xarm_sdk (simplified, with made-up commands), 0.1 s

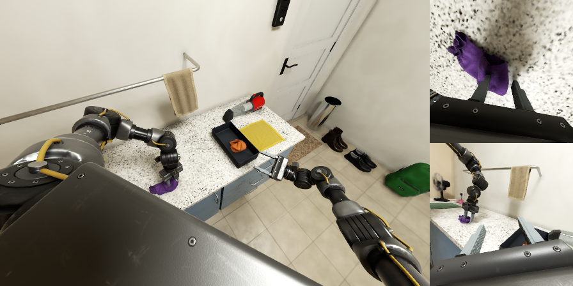R 539 -10 442, 0 100 9, 93 -3 38, 70. L 314 382 283, -17 6 -98, 93 -31 -18, 45. Base. Head 25 52. Camera 118 32 1043, 56 26 -79, 42 -91 0
right.set_servo_cartesian([539.0, -9.9, 442.1, 77.1, -67.3, -168.0])
right.set_gripper_position(537)
left.set_servo_cartesian([314.4, 381.9, 283.2, -169.6, -0.3, 71.3])
left.set_gripper_position(349)
base.move(0.0, 0.0, 0.0)
head.move(25.0, 52.0)

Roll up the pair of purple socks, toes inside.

right.set_servo_cartesian([539.0, -9.8, 442.2, 77.0, -67.3, -168.0])
left.set_servo_cartesian([314.5, 382.0, 272.0, -169.8, -0.3, 71.2])
head.move(24.9, 52.0)
